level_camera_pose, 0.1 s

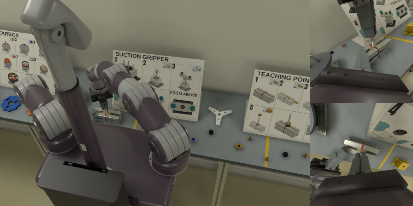R -294 1317 1016, 1 100 0, 97 -1 25, 6. L -356 1354 1011, 68 20 71, 57 47 -68, 0. Base. Camera 1417, -4 79 61, 100 5 0
R426829504501600500597499525006 L411839503568520571557547432000 B500500500

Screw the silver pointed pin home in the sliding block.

R427829504501600499597499476000 L411840503567523570556546431000
